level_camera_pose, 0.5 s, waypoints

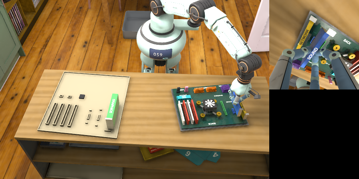R 465 1068 876, 0 100 0, -100 0 -8, 5, tips 0 -15 145, 4 7 144, -6 7 143. Base. Camera 1176, -3 74 67, 100 4 0
R616767469500600500400500492005t500500500i500500500m500500500 B500500500

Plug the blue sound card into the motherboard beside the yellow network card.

R617772469499600500400499492050t500539468i462474448m538475453
